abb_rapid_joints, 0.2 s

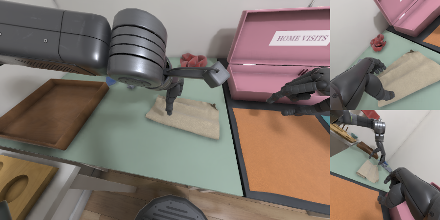R joints 101 78 -65 108 143 -58 -54, 497 -230 872, 13 48 -87, 22 84 50, 25, tips 15 19 124, 15 75 125, 6 43 74, -10 40 66, -22 39 59. L joints 148 32 -104 123 82 -73 84, 497 52 853, 0 0 -100, -99 15 0, 71, tips 15 -4 125, 21 -89 125, 4 -89 125, -13 -90 122, -28 -91 109. Torso joints 74. Base. Head 12 32. Camera 261 17 1115, 59 17 -79, 19 -98 -7
T_ROB_R: MoveAbsJ [100.5,78.2,-65.2,107.8,142.8,-58.4,-54.2], vmax, fine, tool0;
T_ROB_R: g_MoveTo 25.0;
T_ROB_R: Set_thumb [15.2,19.0,124.4];
T_ROB_R: Set_index [14.7,74.9,125.3];
T_ROB_R: Set_middle [6.5,43.1,74.2];
T_ROB_R: Set_ring [-10.0,40.0,65.7];
T_ROB_R: Set_little [-21.5,39.4,59.1];
T_ROB_L: MoveAbsJ [148.0,31.9,-103.8,122.5,82.3,-73.1,84.3], vmax, fine, tool0;
T_ROB_L: g_MoveTo 70.5;
T_ROB_L: Set_thumb [14.6,-3.7,124.6];
T_ROB_L: Set_index [21.1,-89.0,125.2];
T_ROB_L: Set_middle [4.0,-89.3,125.5];
T_ROB_L: Set_ring [-12.6,-90.1,121.8];
T_ROB_L: Set_little [-27.6,-90.5,108.8];
Set_torso [74.0];
Set_base [0.0,0.0,0.0];
Set_head [11.6,31.5];

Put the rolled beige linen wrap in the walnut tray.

T_ROB_R: g_MoveTo 24.8;
T_ROB_R: Set_thumb [15.3,19.1,124.4];
T_ROB_R: Set_index [14.7,74.6,125.3];
T_ROB_R: Set_middle [6.5,42.9,73.5];
T_ROB_R: Set_ring [-10.1,40.1,65.7];
T_ROB_R: Set_little [-21.2,38.7,58.9];
T_ROB_L: MoveAbsJ [149.0,29.9,-103.8,124.5,82.5,-72.7,88.1], vmax, fine, tool0;
T_ROB_L: g_MoveTo 70.1;
T_ROB_L: Set_thumb [14.7,-3.8,124.6];
T_ROB_L: Set_index [21.0,-88.3,125.6];
T_ROB_L: Set_middle [4.1,-88.9,124.9];
T_ROB_L: Set_ring [-12.5,-90.3,121.7];
T_ROB_L: Set_little [-27.7,-91.9,108.6];
Set_base [-0.1,-0.1,0.0];
